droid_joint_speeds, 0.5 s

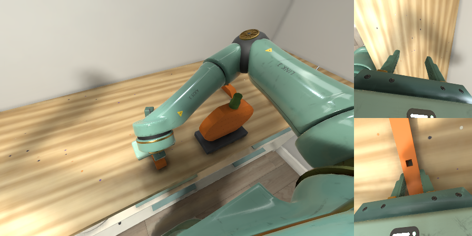R joints 103 22 -110 128 -149 96 82, 410 -61 20, 32 1 -95, 1 -100 -1, 33. L joints 126 66 -84 121 137 -123 -14, 473 308 269, 33 5 -94, 88 -37 29, 63. Torso joints 230. Base. Camera 182 -34 458, 56 -28 -78, -45 -89 0

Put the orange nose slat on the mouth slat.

[0.20, 0.14, 0.15, 0.05, 0.27, 0.00, -0.23, 0.79, 0.00, 0.00, 0.00, 0.00, 0.00, 0.00, 0.00, 0.42, 0.001, 0.000, 0.000, 0.000]
